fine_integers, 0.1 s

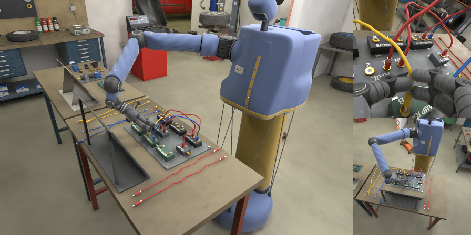R 669 -198 85, -58 60 -55, 52 79 32, 0, tips 0 -11 160, 15 8 161, -15 10 160. Base. Camera 1272 783 830, -53 -68 -51, -79 61 1
66873,-19764,8534,-4550,-21845,-6758,0,0,-1118,15966,1517,768,16131,-1517,989,15995,0,0,0

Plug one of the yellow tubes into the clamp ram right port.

67352,-20045,8232,-4574,-21832,-6749,16,0,-717,15683,1517,351,15901,-1517,663,15910,2,-4,-4
